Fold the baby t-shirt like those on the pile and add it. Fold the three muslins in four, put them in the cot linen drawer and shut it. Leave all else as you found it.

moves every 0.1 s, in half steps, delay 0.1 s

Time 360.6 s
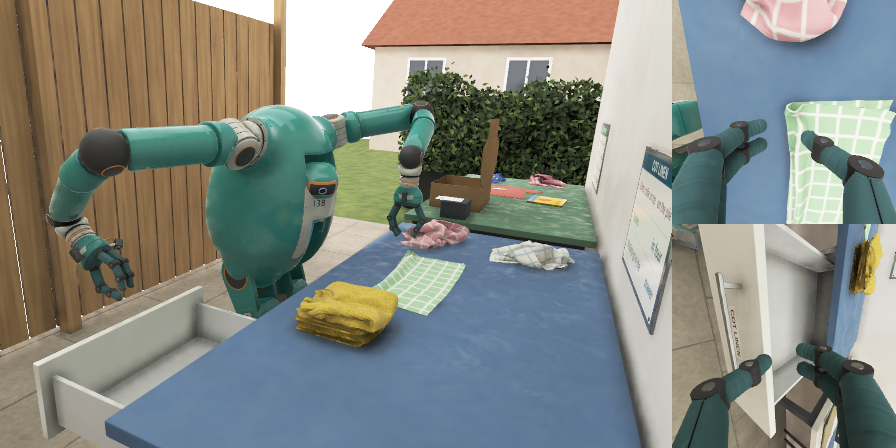C515 R379607496569563464558423475026t500478645i512521646m488522647e385527478 L556595596500600500589500455036t500527645i512474647m488474646e573506662

R548480473482488499500
R554482468481486500500
R561482464481488500500
R566484462479488500500
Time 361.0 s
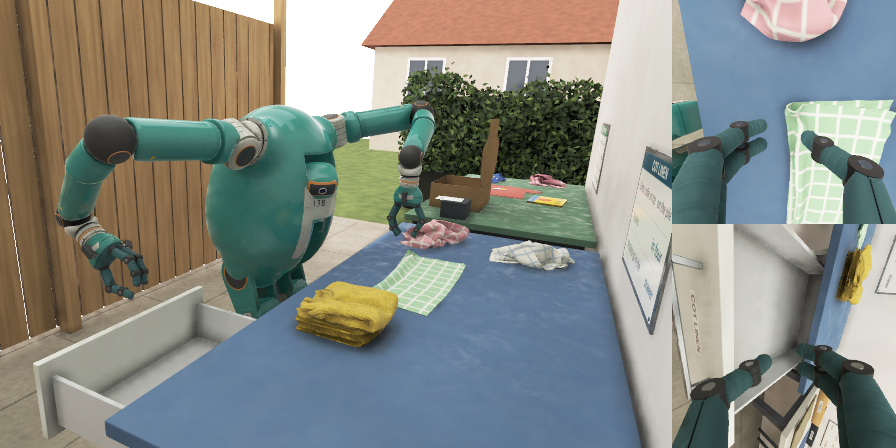C515 R390602489572558462560420492026t500478645i512521646m488522647e390521475 L556595596500600500589500455036t500527645i512474647m488474646e573506662

R571486459479488500500
R579486455481488500500
R586488453481488500500
R591492450481488500500
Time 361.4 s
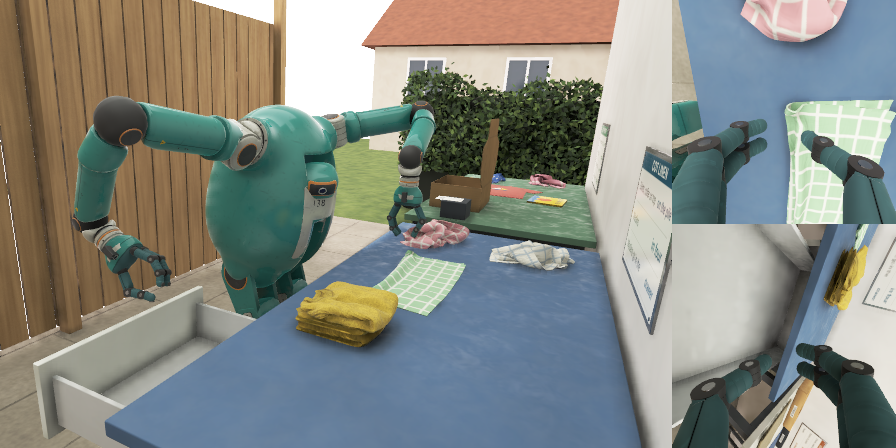C515 R407599480575552460560421509026t500478645i512521646m488522647e397512472 L556595596500600500589500455036t500527645i512474647m488474646e573506662

R591494450481488500500
R576496458485490502500
R556498469489494501500
R528500484
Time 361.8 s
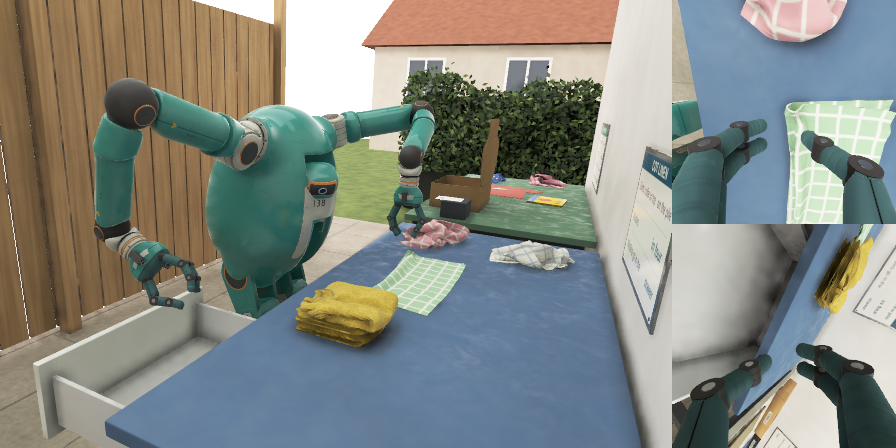C515 R426598469578547460559423525026t500478645i512521646m488522647e403503472 L556595596500600500589500455036t500527645i512474647m488474646e573506662

R508500494498500499500
hold
hold
E502500
E518502
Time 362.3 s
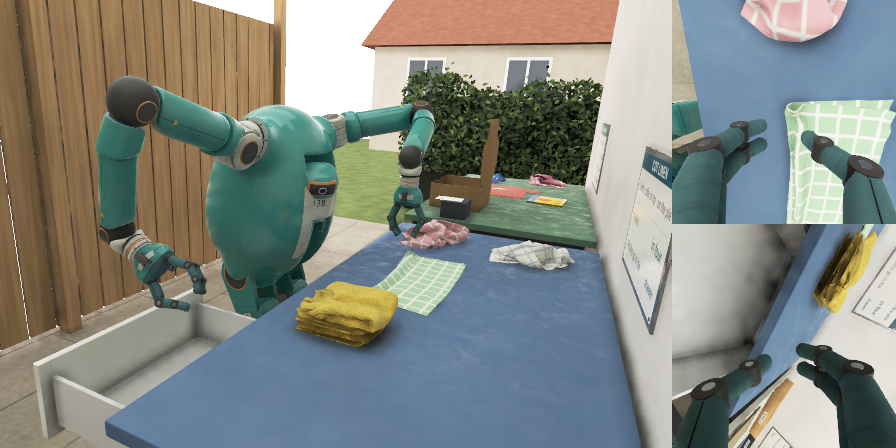C515 R427598469579547459559424526026t500478645i512521646m488522647e404503472 L556595596500600500589500455036t500527645i512474647m488474646e573506662

E547505
E581508
E609511
E623512
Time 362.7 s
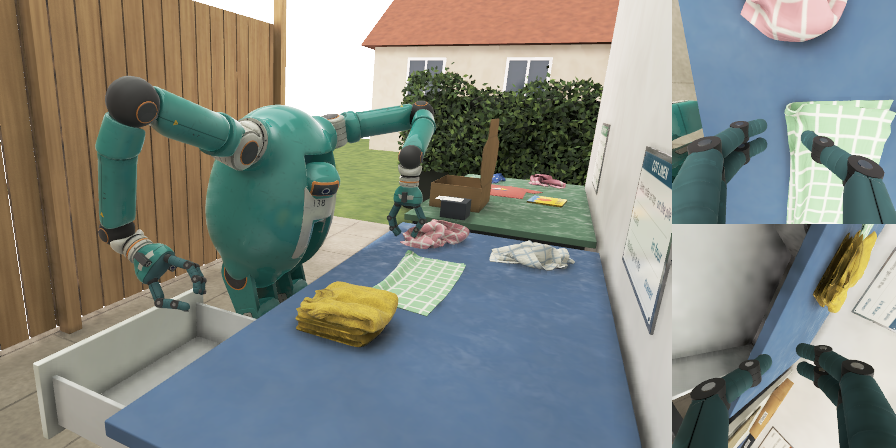C515 R427598469579547459559424526026t500478645i512521646m488522647e403503472 L556595596500600500589500455036t500527645i512474647m488474646e573506662

E621512
E601510
E567507
hold
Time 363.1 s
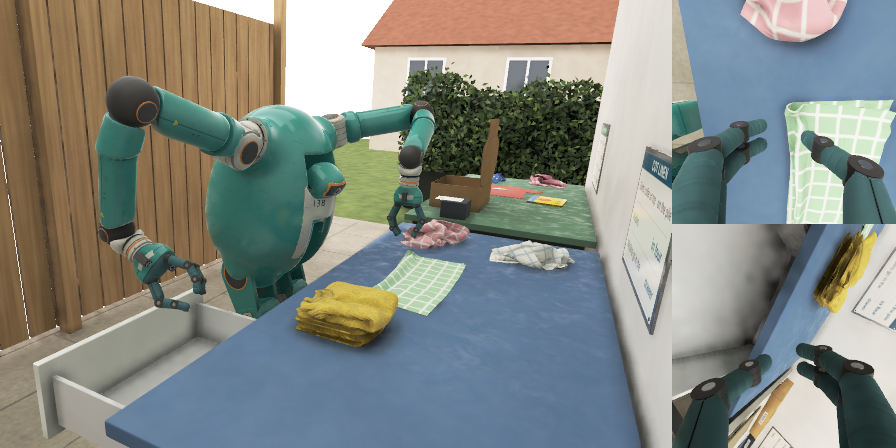C515 R427598469579547459559424526026t500478645i512521646m488522647e403503472 L556595596500600500589500455036t500527645i512474647m488474646e573506662

hold
hold
hold
hold
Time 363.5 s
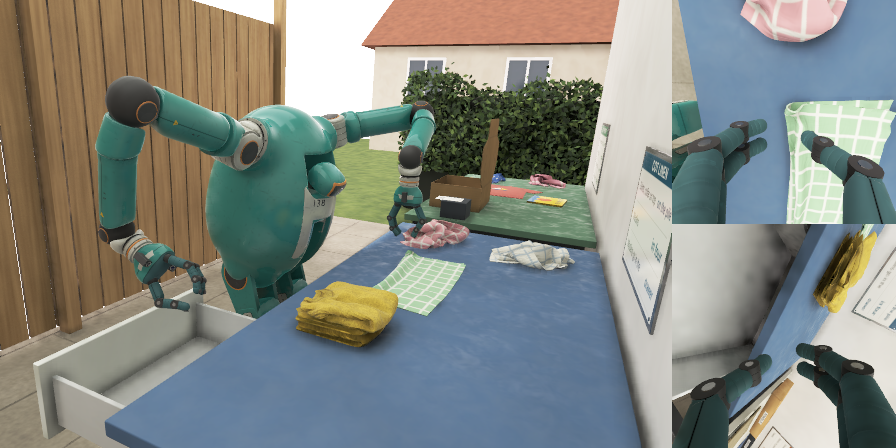C515 R427598469579547459559424526026t500478645i512521646m488522647e403503472 L556595596500600500589500455036t500527645i512474647m488474646e573506662

hold
R516494492498496505500t500498500i500502500m500501499 L504500495498504501500t500502500i500498500m500498500
R532490484495490512500t500490500i500510500m500509499 L508500489500510500500t500505500i500495500m500495500
R551482472491486518500m500510500 L512500485500516500500
R563478465490484523500e526426525 L514500479500522500500i500497500
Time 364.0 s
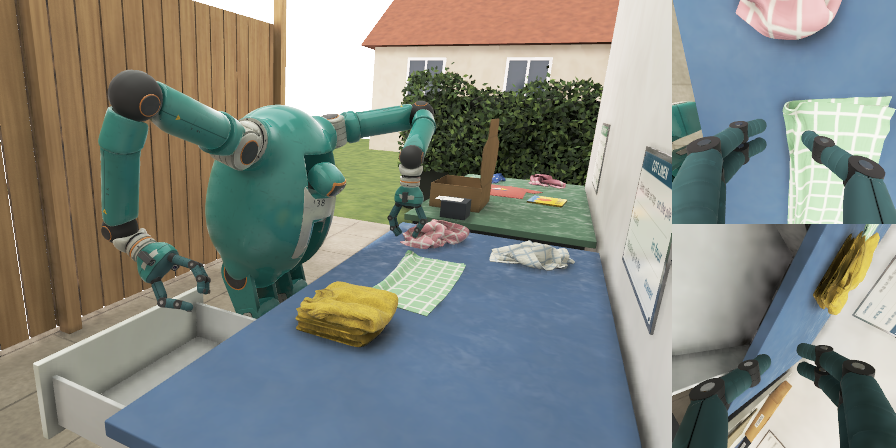C515 R432597466578551462562428531036t500473645i512526647m488525646e407495473 L557595595500600500587500450042t500530645i512471647m488471646e574507661

R568476463490482525500 L514502479500524500500
R570476462490482525500m500501500 L514500479500522500500
R570478462491482527500 L516502478500522500500
R570476462489482526500 L515500477500522500500
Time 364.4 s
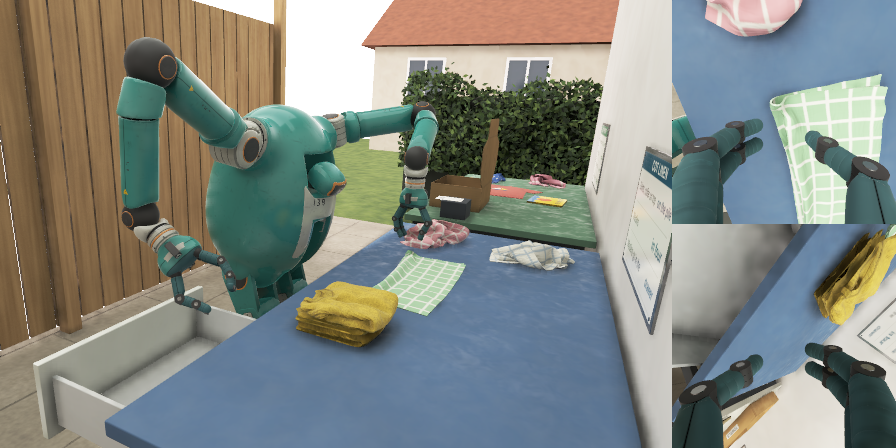C515 R445593459573560467568441543046t500468645i512531646m488531647e411483478 L560595591500600500578500438046t500532645i512469647m488469646e574507658

R570476462489482526500 L515500477500522500500
R568478463490482525500 L516500478500524500500
R568478463490482525500 L516500478502524499500
R571478463489484526500 L514500479502522499500
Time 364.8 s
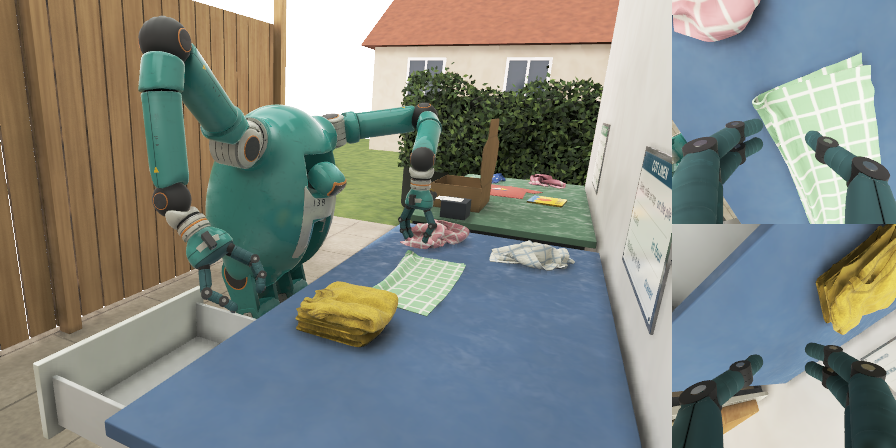C515 R462588450563573472571461559046t500468645i512531646m488531647e417473485 L564595585500600500564500423046t500532645i512469647m488469646e575508652

R571478463489482526500 L516500478500522500500
R569478464490482525500 L516500478500522500500
R563478465490484523500 L512500480500520500500
R558478464490486521500e583480504 L513500482500520500500
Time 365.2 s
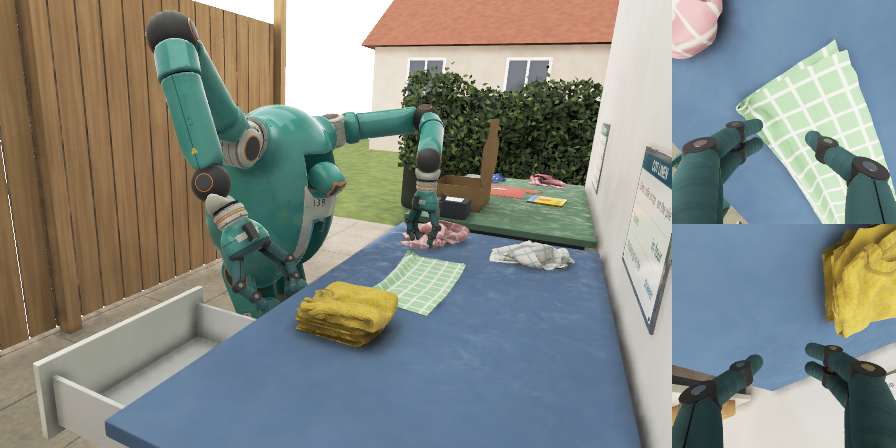C515 R477583442551582474568480571046t500468645i512531646m488531647e420472485 L567595580500600500550500414046t500532645i512469647m488469646e575510649

R549484473493488517500e605474511 L512500485500516500500e502496486
R538492487496490513500e574488509 L508502489500510500500
R529490490497494508500e531496504 L505498493499508498500
R520494490497494508500e517502498 L502498495499508498500
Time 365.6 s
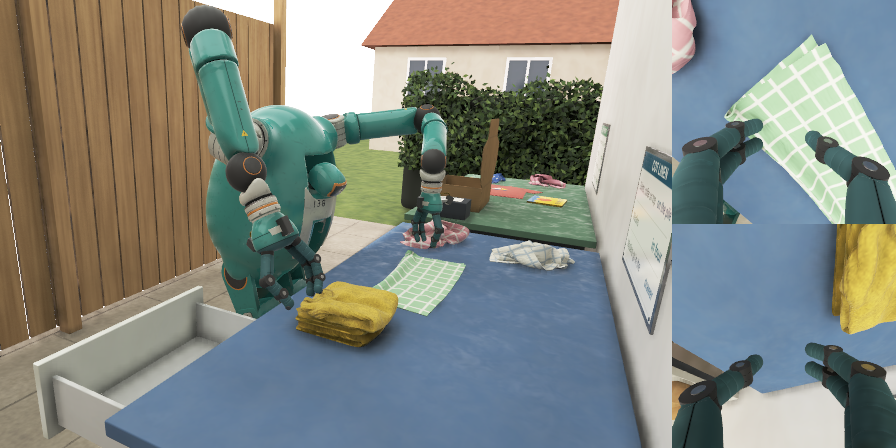C515 R486581437544586473563492577046t500468645i512531646m488531647e436468487 L570596577500600500541500409046t500532645i512469647m488469646e576509646

R521494489496494506500e507504496 L504500494500506500500
R524494490496494506500e506506495 L505502493500506500500
R525494487497494508500e511506495 L505502493500508500500
R525490487496494509500e507504496 L506498490500508500500
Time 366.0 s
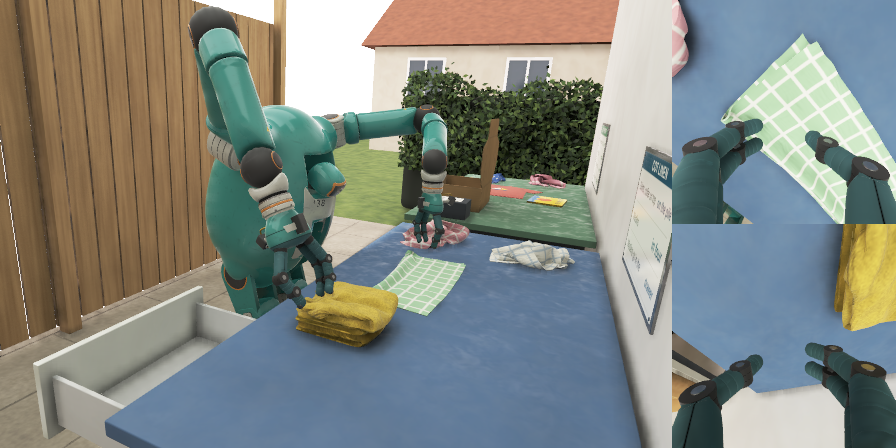C515 R491580434539588474559498580046t500468645i512531646m488531647e439469486 L570595576500600500536500407046t500532645i512469647m488469646e576509645

R523492488496494509500e509506495 L505502493501508502500
R517494489496496506500e509506495 L504500495500506500500
Re504502498
hold
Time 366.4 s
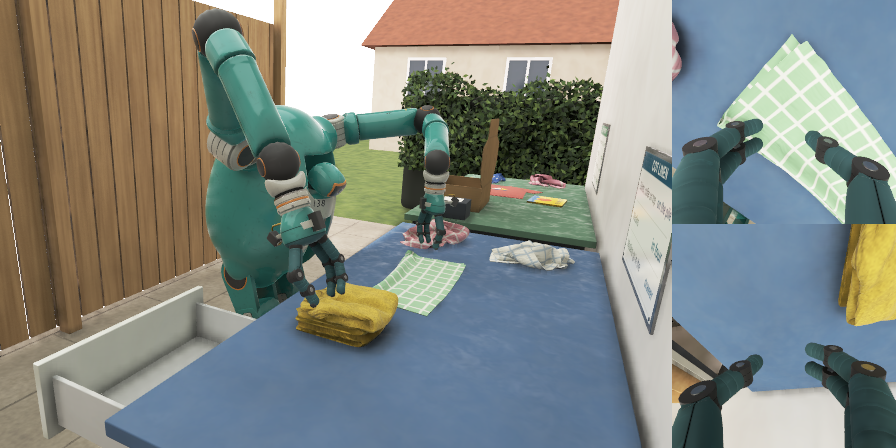C515 R495578431536589473556503583046t500468645i512531646m488531647e441470485 L572595574500600500531500405046t500532645i512469647m488469646e576510644

R498502501
hold
R500500500
R502498499501502497500
R505492497500502496500
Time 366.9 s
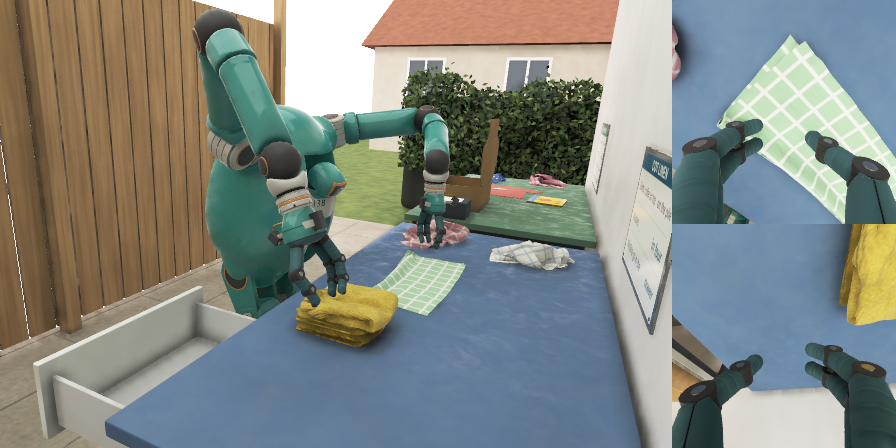C515 R496578431536589472556503583046t500468645i512531646m488531647e441470485 L571595574500600500531500405046t500532645i512469647m488469646e576510644

R509486495498502492500
R512482492498502487500
R513478491498502483500
R517472489497504481500
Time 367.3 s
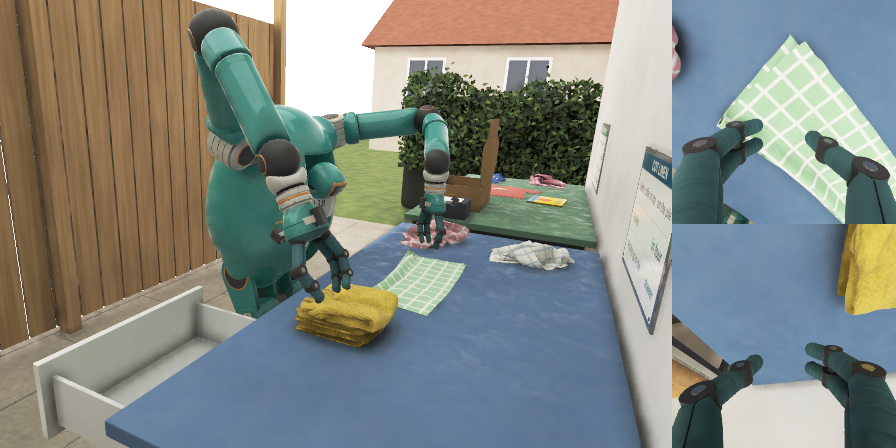C515 R498575430542586471558499581046t500468645i512531646m488531647e435471484 L572595574500600500531500405046t500532645i512469647m488469646e576510644

R519470488496506479500
R522466486494506476500
R522462486495506473500
R522460486497508472500
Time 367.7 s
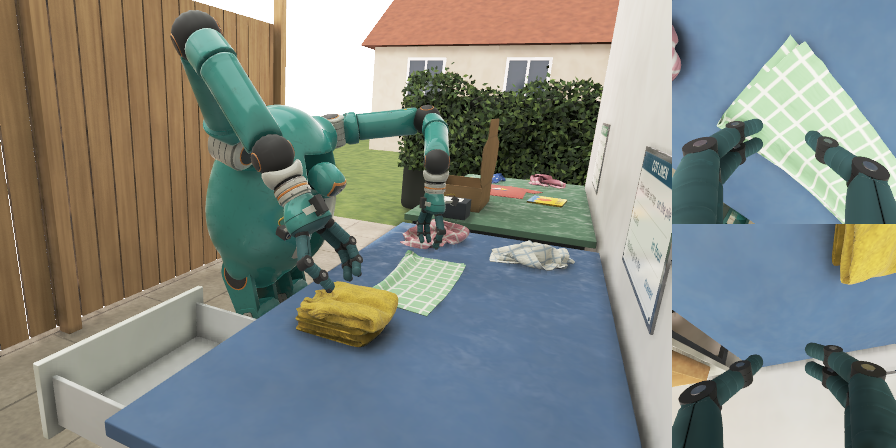C515 R502568428553578467560493579046t500468645i512531646m488531647e430472483 L572595574500600500531500405046t500532645i512469647m488469646e576510644

R524460485497508472500
R525460487498510470500
R526460489498510470500e453534484
R527464491499510471500e456540480
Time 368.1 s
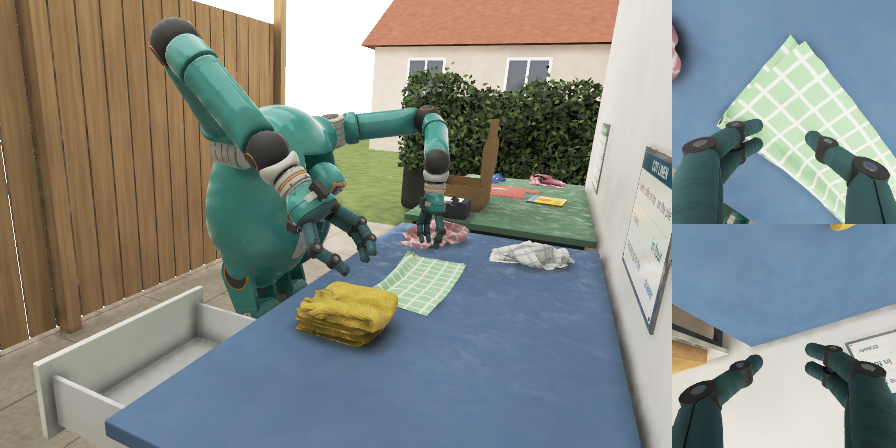C515 R509558424567563461563480575046t500468645i512531646m488531647e418478480 L571595574500600500531500405046t500532645i512469647m488469646e576510644

R529468494501510472500e460546478
R530472498505510475500e468550476
R535482502507510478500e477554473
R538486508508510480500e484556472
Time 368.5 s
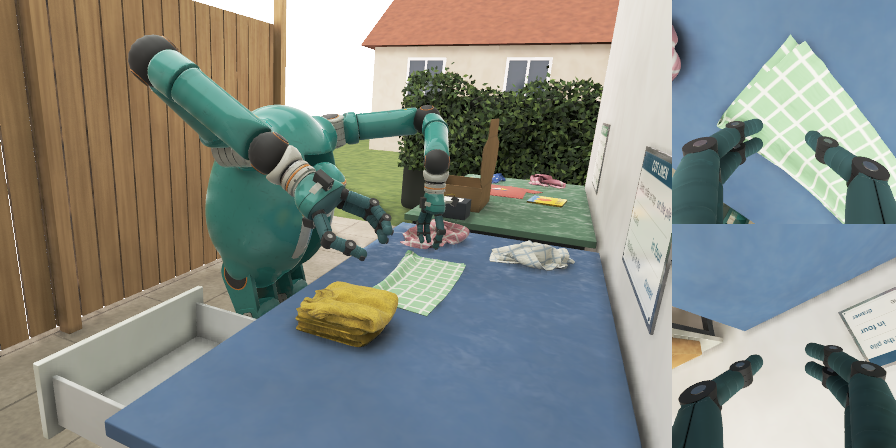C515 R514552423575551457563467570046t500468645i512531646m488531647e412485477 L571596574500600500531500405046t500532645i512469647m488469646e576510644

R540498513512510485500e493560470
R543506518516510487500e507560470
R545518526521510494500e516556469
R549530533524508499500e527556468
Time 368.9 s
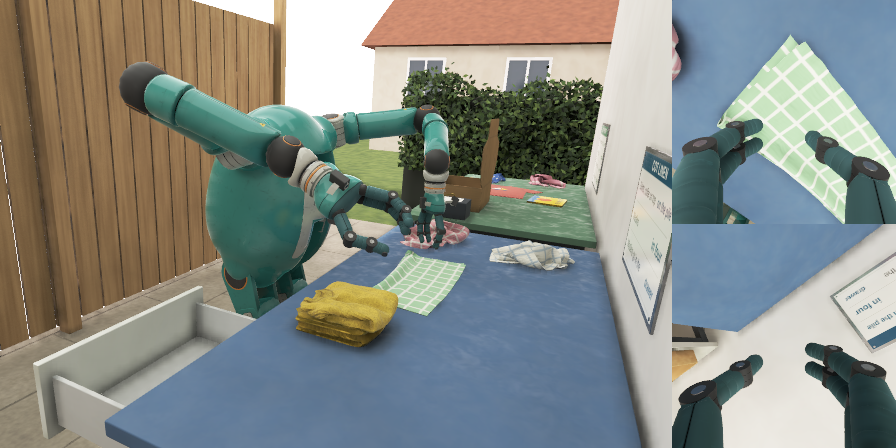C515 R524551426577545455563454562046t500468645i512531646m488531647e411498470 L571595574500600500531500405046t500532645i512469647m488469646e575510644

R552540545525504505500e541550470
R556542561526500511500e551544472
R554548575526496516500e557542475
R554542587525490519500e564528481
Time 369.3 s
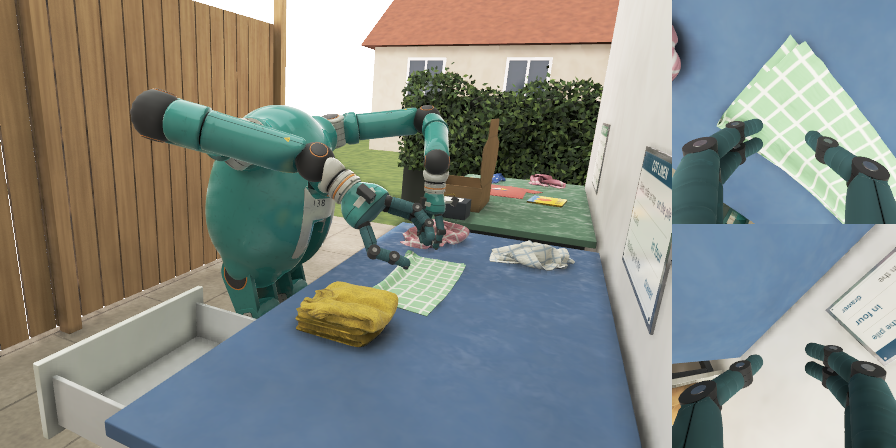C515 R535559436573556462568445549046t500468645i512531646m488531647e419509464 L571596574500600500531500405046t500532645i512469647m488469646e576510644

R551542600524486526500e572520483
R547530609521482528500e579512488
R539526615517476529500e575506493
R528516616513472529500e576494499
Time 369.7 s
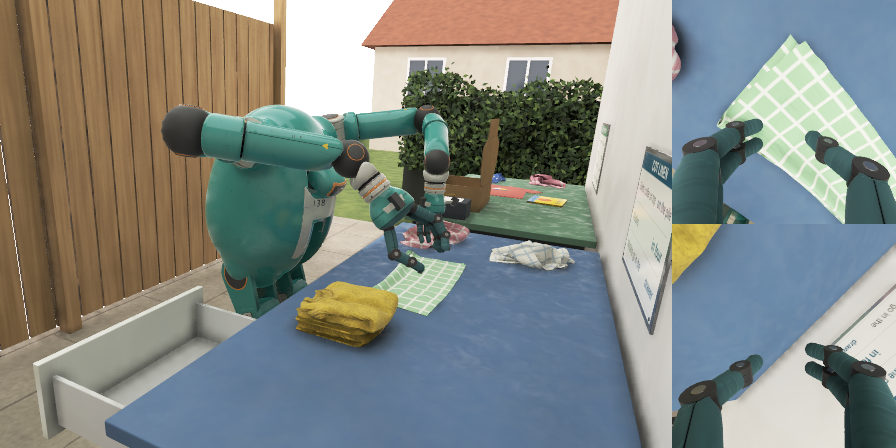C515 R546568458564574480572449547046t500468645i512531646m488531647e435514460 L571596574500600500531500405046t500532645i512469647m488469646e576510644

R517512617509472531500e579488505
R507506611506470533500e576484508
R499500604503470532500e572476513
R492498594500470531500e566472515
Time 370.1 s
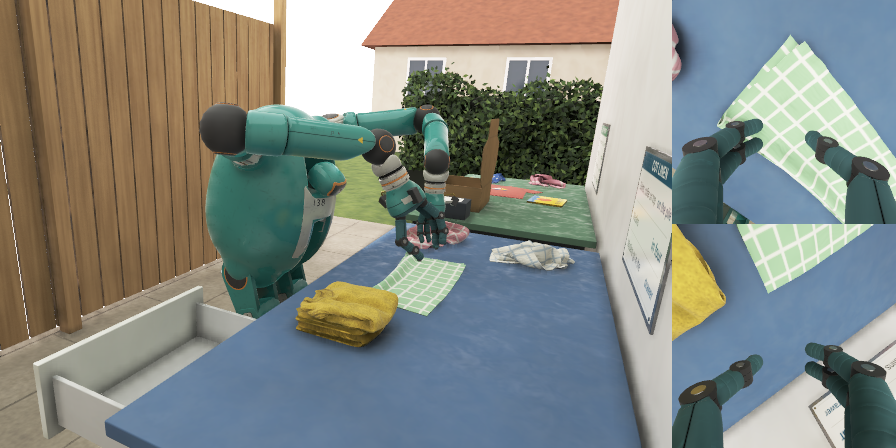C515 R549571484547588498571463559046t500468645i512531646m488531647e451512461 L571595574500600500531500405046t500532645i512469647m488469646e575510644

R485492584497470529500e561470518
R479490574497472529500e553468520
R477488564496474527500e548468523
R476486553494478523500e541468524
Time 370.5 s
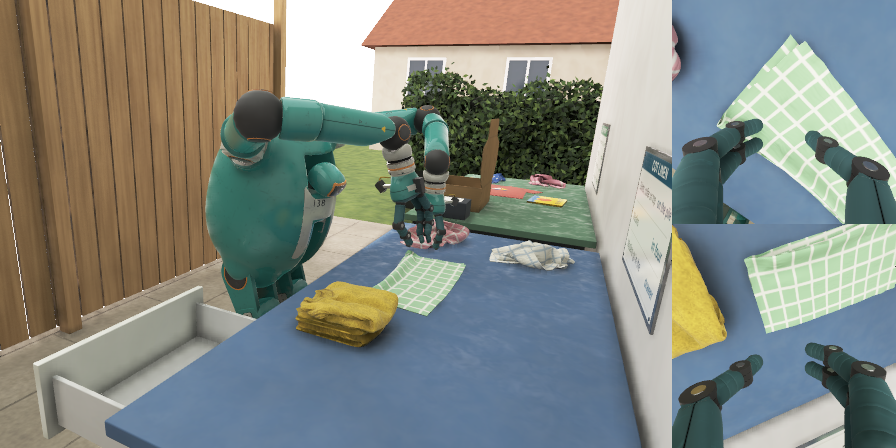C515 R545570504523597505561481577046t500468645i512531646m488531647e468504466 L571595574500600500531500405046t500532645i512469647m488469646e576510644

R475488544493480522500e536470522
R478490536495482521500e531474520
R481488528495484516500e525478519
R482488523496488513500e519480515
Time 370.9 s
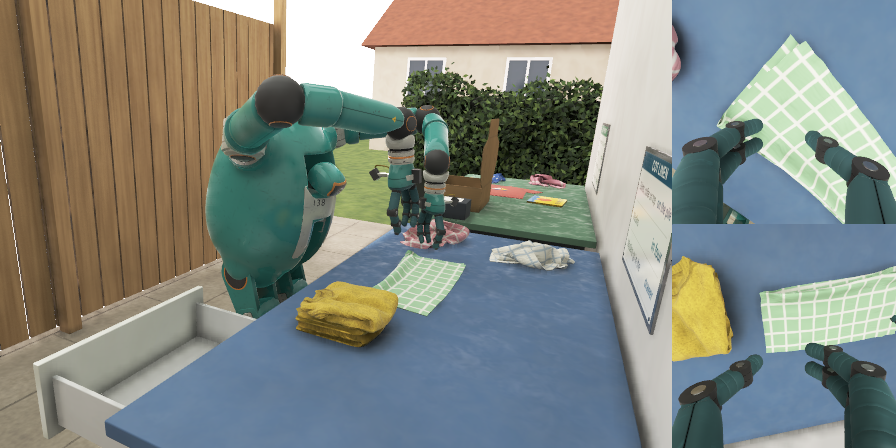C515 R540568513509600503552493585046t500468645i512531646m488531647e473499470 L571596574500600500531500405046t500532645i512469647m488469646e576510644

R484494517497492511500e515484512
R492494511496494506500e509488509
R494496505498496505500e505494506
hold
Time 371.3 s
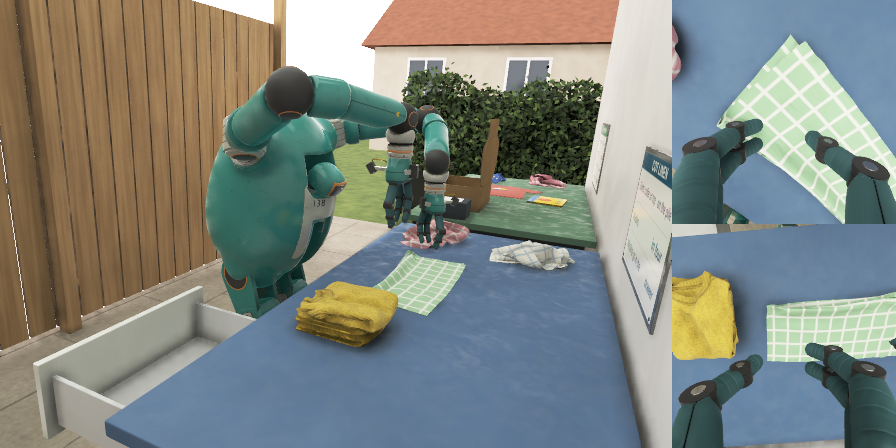C515 R537566516501600500546500589046t500468645i512531646m488531647e477495472 L572595574500600500531500405046t500532645i512469647m488469646e576510644

hold
hold
hold
R504510512 L500502491500506500500
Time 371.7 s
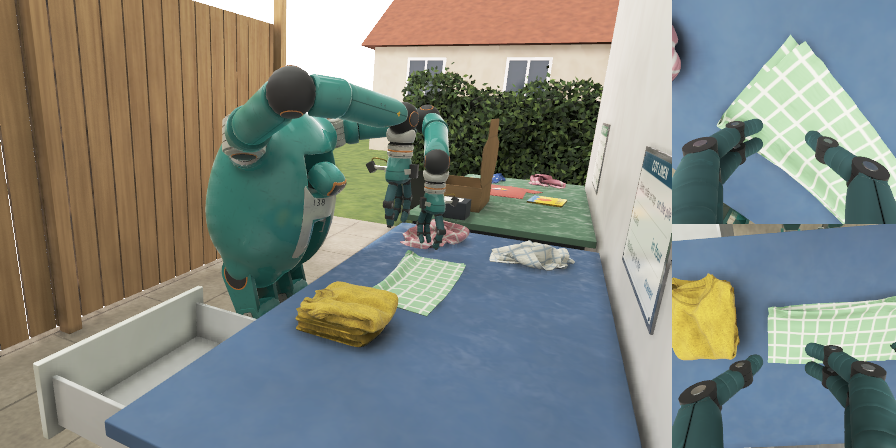C515 R536566517500600500546500589046t500468645i512531646m488531647e477495473 L571595574500600500531500405046t500532645i512469647m488469646e575510644

R507524523 L501506479500514500500
R508538534 L501510466500522500500
R510548542 L503512458502526499500
R513552547 L504512455502528499500
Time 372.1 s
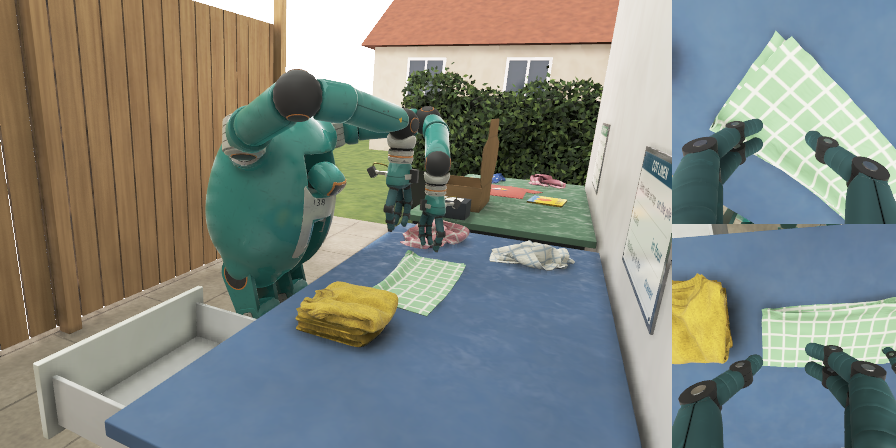C515 R537570521500600500546500589046t500468645i512531646m488531647e481497474 L572597570500600500522500402046t500532645i512469647m488469646e576511640

R513550547 L501512454500530500500
R513550547e544520525 L501512454500530500500
R513552547e543520527 L502512456500530500500
R514552549 L502512456500530500500
